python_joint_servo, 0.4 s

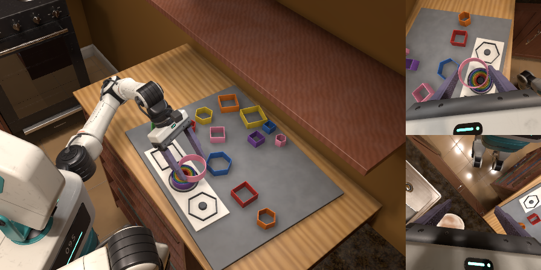R joints 159 9 -139 59 -21 109 -149, 417 -139 1173, 0 0 -100, 0 100 0, 128. L joints 102 92 -61 128 -73 91 17, 373 335 992, 48 -21 -85, -41 -91 -1, 87. Torso joints 210. Base. Camera 553 -322 1911, -14 64 -75, 98 21 0
right.servo_j([2.773, 0.150, -2.419, 1.027, -0.369, 1.902, -2.606])
right.gripper.move(0.128)
left.servo_j([1.784, 1.598, -1.063, 2.231, -1.268, 1.596, 0.294])
left.gripper.move(0.087)
torso.move(0.210)
base.move(0.000, 0.000, 0.000)

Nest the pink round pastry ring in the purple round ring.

right.servo_j([2.774, 0.150, -2.419, 1.028, -0.370, 1.900, -2.606])
left.servo_j([1.792, 1.664, -1.039, 2.293, -1.192, 1.598, 0.267])
left.gripper.move(0.084)
